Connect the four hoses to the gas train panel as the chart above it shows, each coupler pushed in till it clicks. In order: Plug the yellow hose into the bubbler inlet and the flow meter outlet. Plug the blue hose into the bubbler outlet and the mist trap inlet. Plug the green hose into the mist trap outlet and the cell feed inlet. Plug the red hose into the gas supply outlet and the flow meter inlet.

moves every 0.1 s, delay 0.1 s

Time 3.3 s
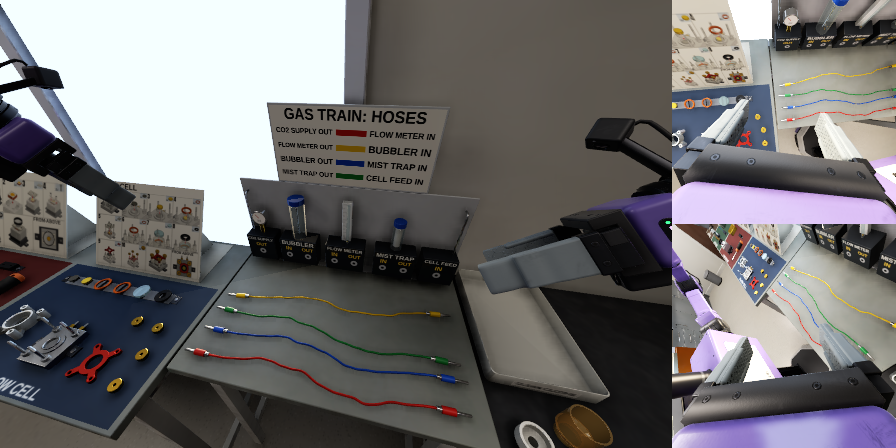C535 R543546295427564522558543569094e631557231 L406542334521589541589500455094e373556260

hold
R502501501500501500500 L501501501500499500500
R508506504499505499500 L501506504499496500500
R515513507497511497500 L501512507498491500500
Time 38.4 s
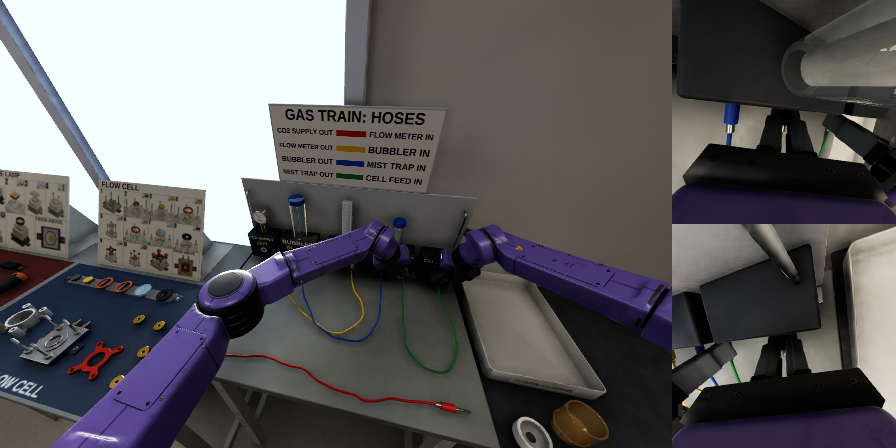C534 R575628366485591539595524480012e617563271 L552628371549583526587455481012e455583312

R500500501 L499500500
R500500501501500500500 L499500500
hold
R500500502 L499500501
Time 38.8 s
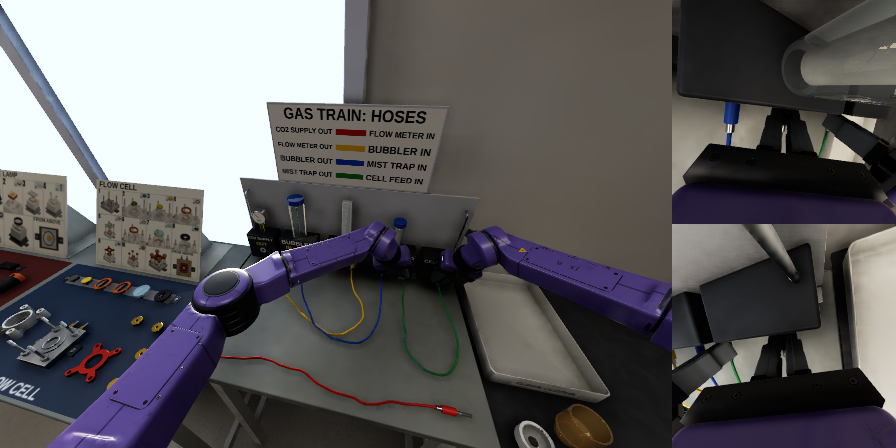C535 R575628364485591539595524480012e618562268 L552628369549583527587455481012e453582311

hold
R499500501500500500500 B500500500
hold
hold
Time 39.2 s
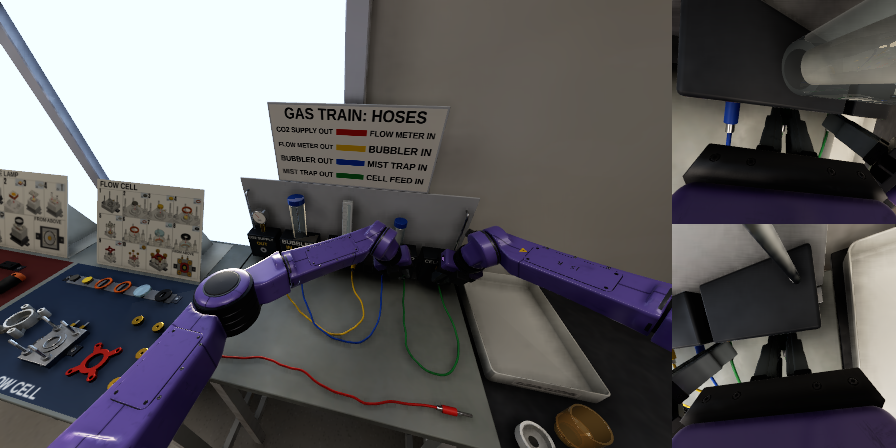C535 R575628364485591539595524480012e618562268 L552628369549583527587455481012e453582311

hold
R499500500
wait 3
R499500500500500500515 L498500501500500500515
hold
hold
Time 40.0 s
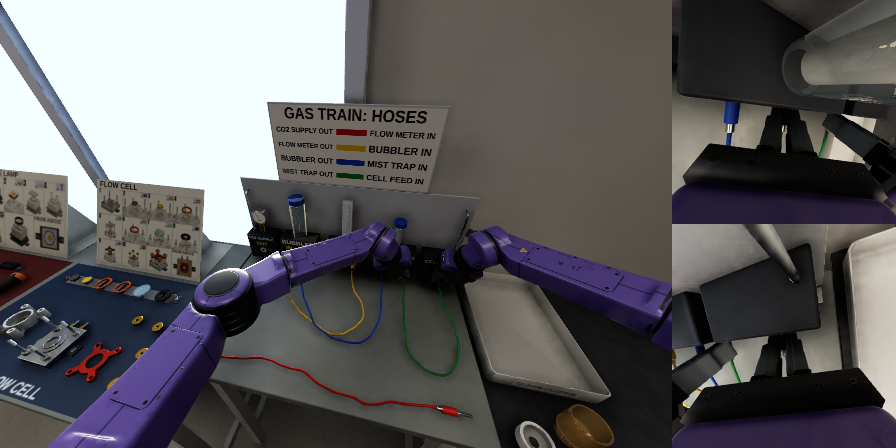C535 R575628364485591539595524480027e618562267 L552628369549583527587455481027e453582311

R500500500
hold
hold
hold
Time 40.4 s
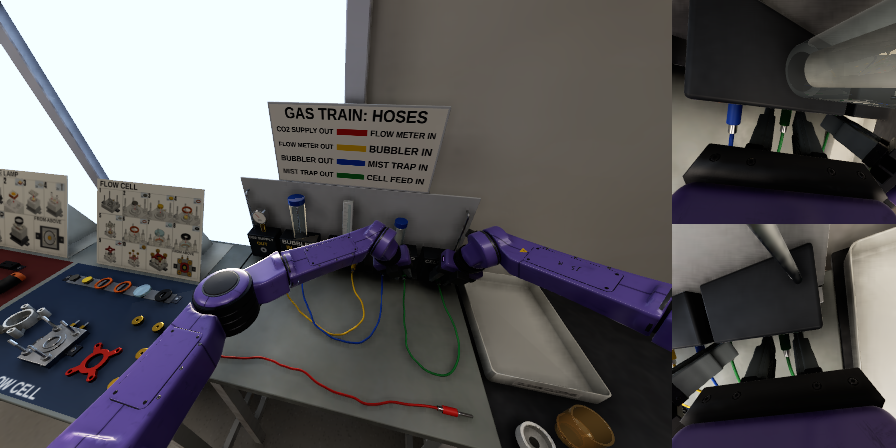C535 R575628364485591539595524480027e618562267 L552628369549583527587455481027e453582311

R500498498 L499499498
R499492488500501500500 L493493488500499500500
R499485476500504499500 L484486477500496501500
R498481465500509498500 L470482469500491503500
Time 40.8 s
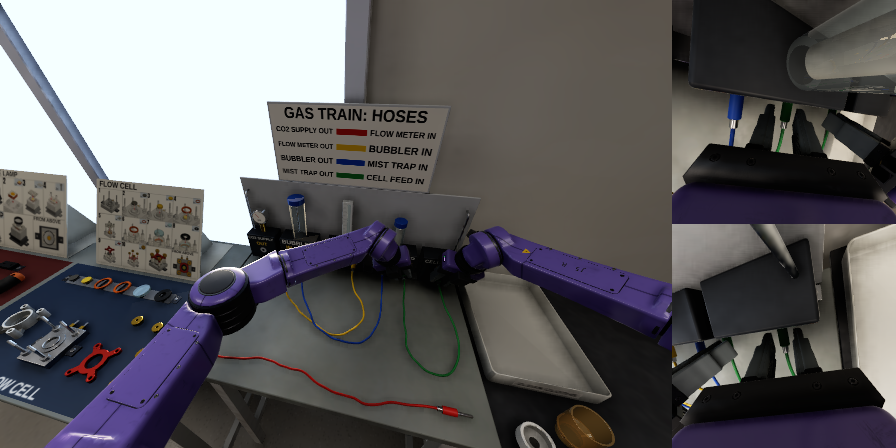C535 R575626360486591539595524479027e620561264 L549626365548583528588455483027e448580311

R496481459500514498500 L458483467500486504500
R494487461499518498500 L448488471500482505500
R493494465498519497500 L442495476499481506500
R493499469498520497500 L438499481498480507500
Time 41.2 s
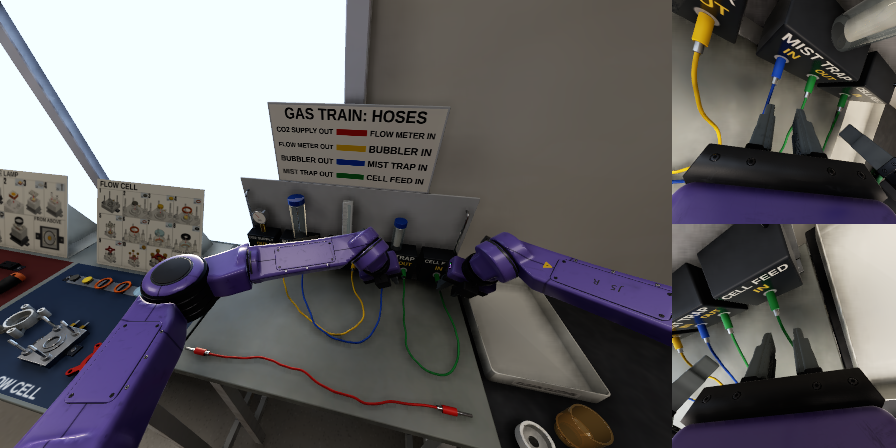C535 R574621346496591541589522460027e624558256 L532621355537585537592460500027e431573312

R492501470498520497500 L437501482498480507500
R492501470497520497500 L437501482498480507500
R492501469497520497503 L437501481498480506503
R492501470497520498500 L436501482497480506500
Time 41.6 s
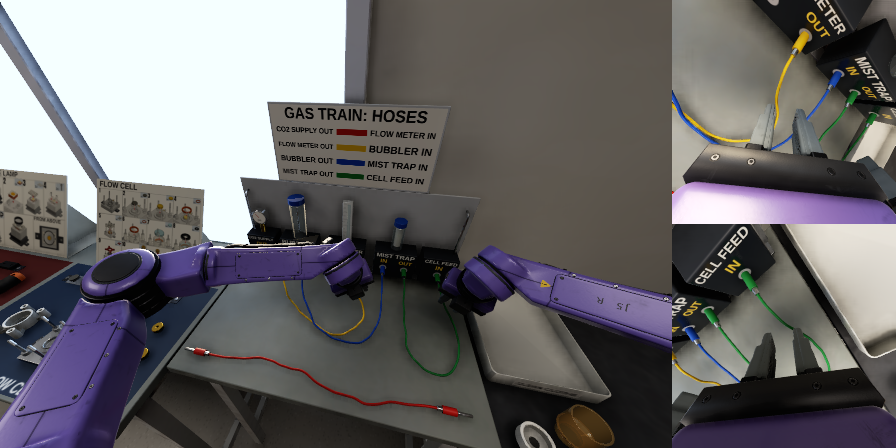C535 R571621335510592538577517438030e623555255 L509621348520588543591467524031e416568308

R491502470497520498500 L436501482497480506500
R491502470497519498500 L437501482497480506500
R491501469497519498500 L437501481496480506500
R491501469497519498500 L437501480496480506500
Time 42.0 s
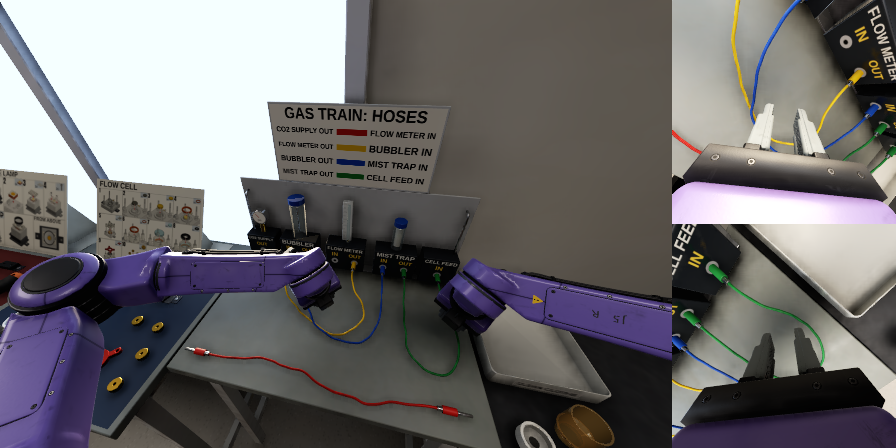C535 R568621324520593531559514421030e621551256 L486622341504590543584474547030e402565300

R491501469497520498503 L437501480496480506503
R491501469497520498500 L437501480496480506500
R491501469497520499500 L437501480495480505500
R491501469496519499500 L437500479495480505500
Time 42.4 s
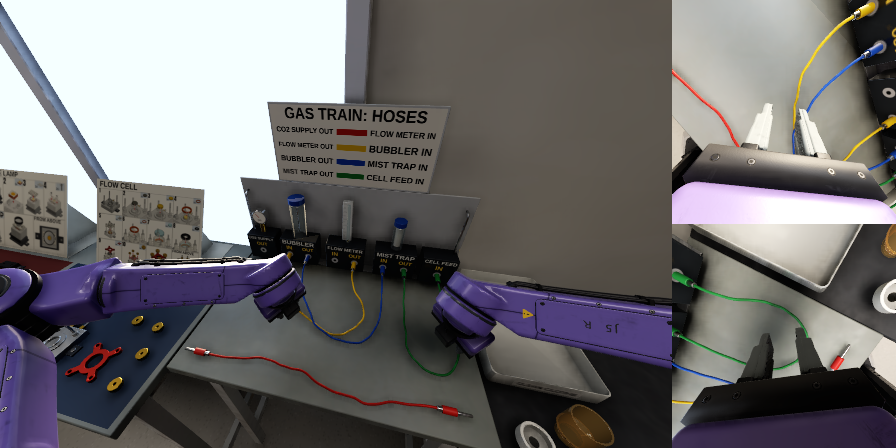C535 R564622312529593522538510408033e618548259 L463622334489592537571481568033e389564290

R491501469496519499500 L437500479495480505500
R490501469496519499500 L438500479494480505500
R490501469497520499500 L438501479494480504500
R490502469497520500500 L439502479494480504500
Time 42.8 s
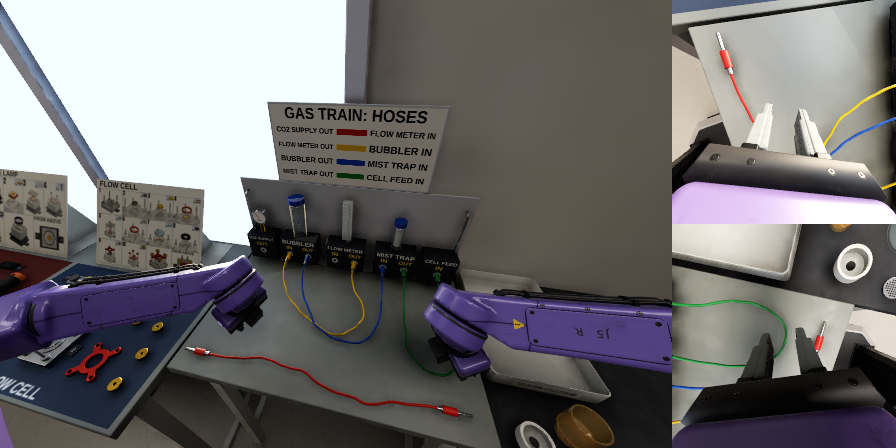C535 R561622301534594510514506401033e616547262 L440622326476593527553489584033e377567276

R490505470496520500500 L441504479494479504500
R491511473496520500500 L448510480494479503500
R493518478496519500500 L458517483494480503500
R496525486497515501500 L472524489495484502500
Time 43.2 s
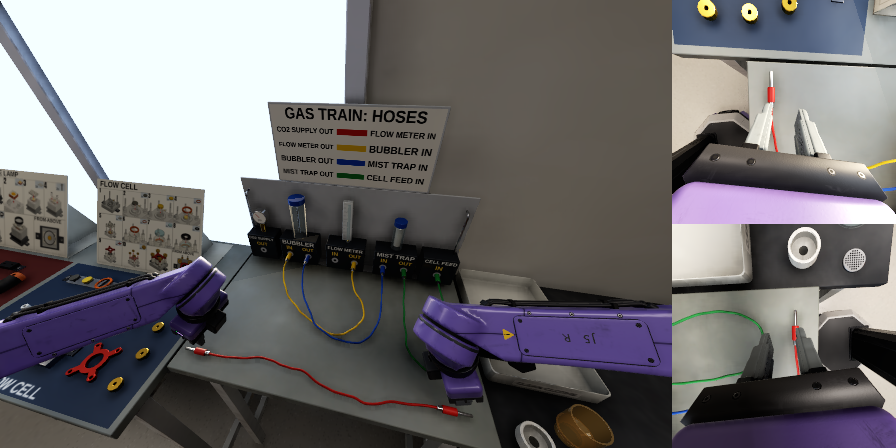C535 R557626291535594498488502401033e614549266 L421626319468594513530496595033e371573263

R498527492498511501500 L484527494496489502500
R500520497 L493520497498494501500
L498510499499497501500
hold
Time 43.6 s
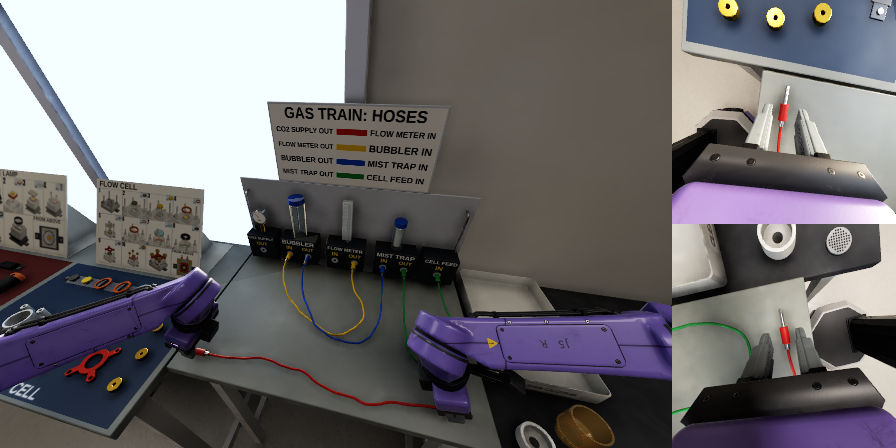C535 R557633288534594493479500402033e614553268 L417633317466594507520500598033e370575262

hold
R500500500
R500502500 L500501500
R500509500500499500500 L501507500500501500500
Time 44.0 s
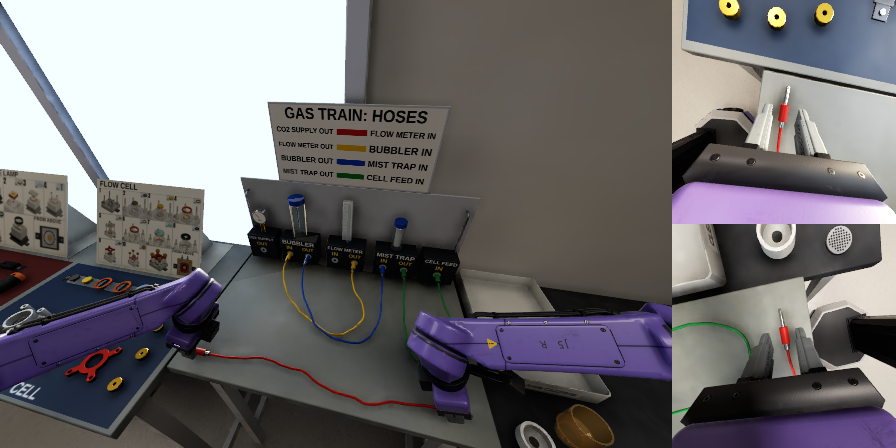C535 R557633289534594493479500402033e614554269 L417633318466594507520500598033e370575262

R500516500499498499500 L503515500500502500500
R500518501 L503518500
R500517500 L501517500
R500512500 L500512500
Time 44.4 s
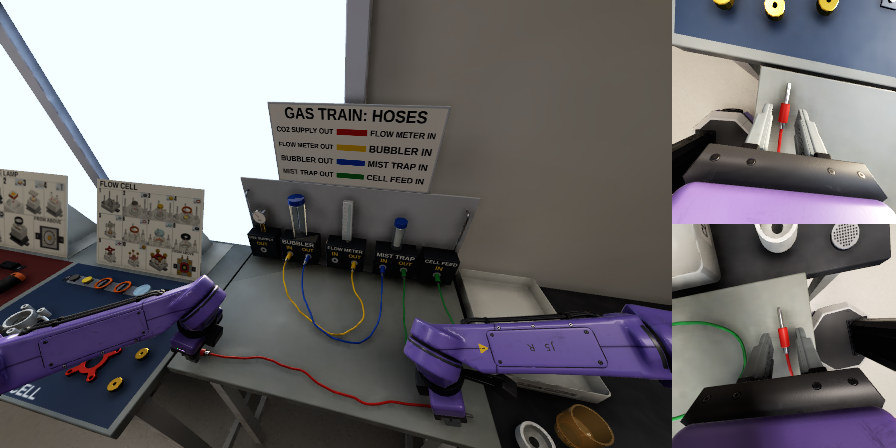C535 R557639289535593492480499402033e612556271 L418639318466594507521501598033e371575263

R500508499 L500508500
R501504500
hold
hold
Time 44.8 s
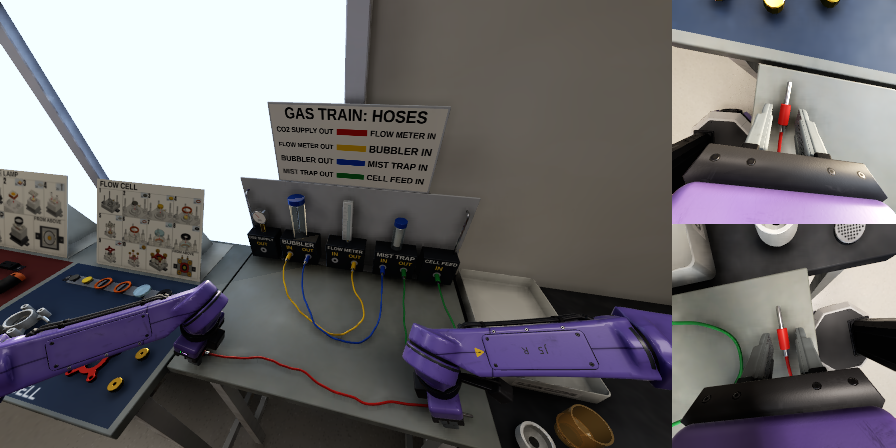C535 R557641289535594493480500402033e613557272 L418641318466594507521500598033e371576264

hold
R501501500500500500467 L501500500500500500467
hold
hold
R500501499
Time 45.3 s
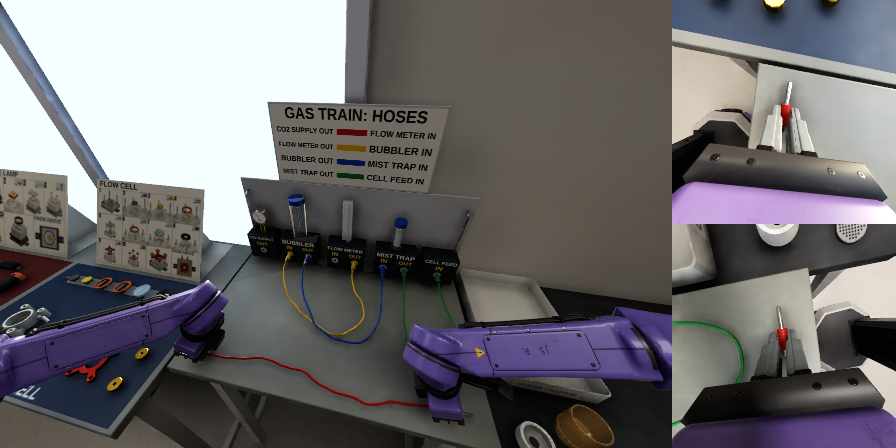C535 R557641289535594493480500402012e612557272 L418641318466594507521500598012e371576264

hold
hold
R499485500500498500500 L501484500500502500500
R497470502501495500500 L502469501501506500500
R494459507504489500500 L503459505502511500500
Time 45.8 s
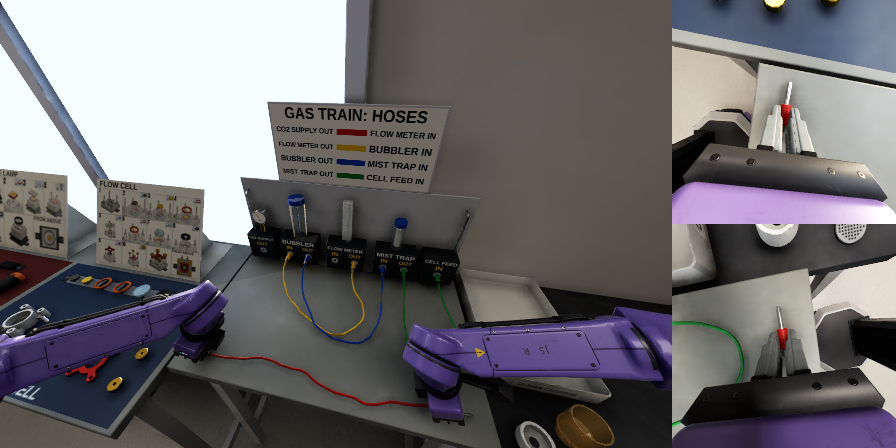C535 R557638289535594494482500402012e613554270 L418638318466594508523500597012e370575262

R490460512505484500500 L504461509503516500500
R483470522506480500500 L505471518503520499500
R477482532506479500500 L506482525503521499500
R471491539506479501500 L506491531502521498500
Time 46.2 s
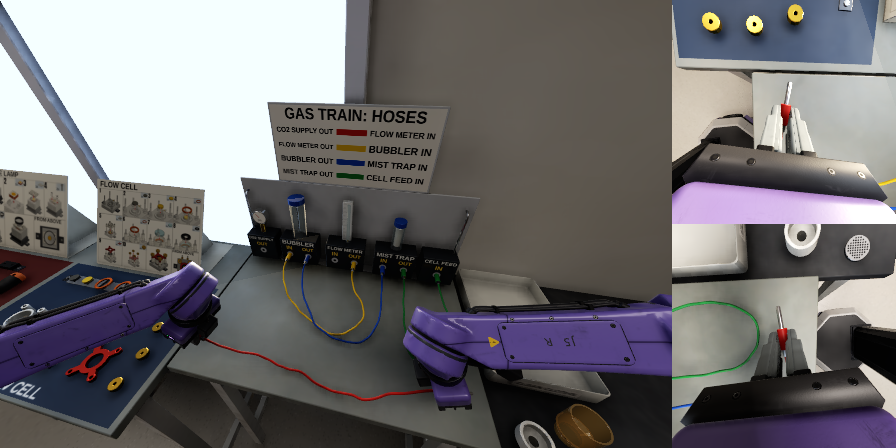C534 R552625295535594507502506400012e609547271 L419625323469593518543497590012e370574262

R469495542506479501500 L507495533503521498500
R468497543507479502500 L507496534503521497500
R467498542507479503500 L507497533503521497500
R467497543507479503500 L507497533503521497500
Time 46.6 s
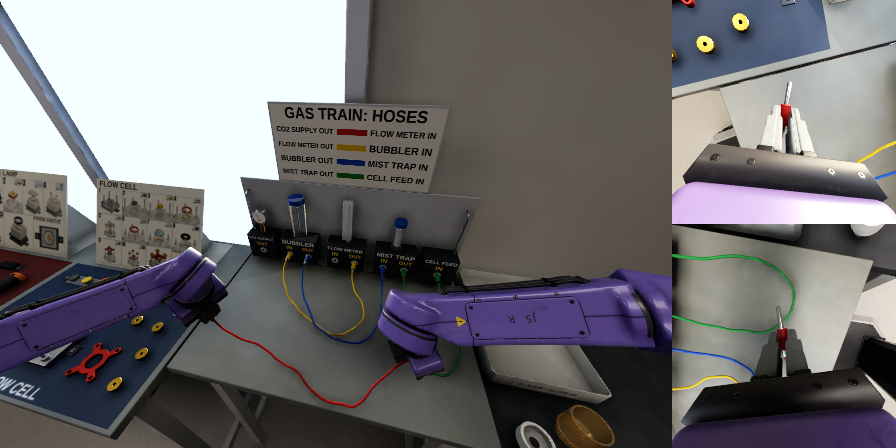C535 R541623310530593522528514405012e600546277 L422623334478594528565493576012e371572264

R466497543506479503500 L508498534503521497500e503500508
R466497543506479504500 L508498534503521497500e504499509
R466497543506479505500 L508497533502521497500e504499510
R466497542506479505500 L508497533502521497500
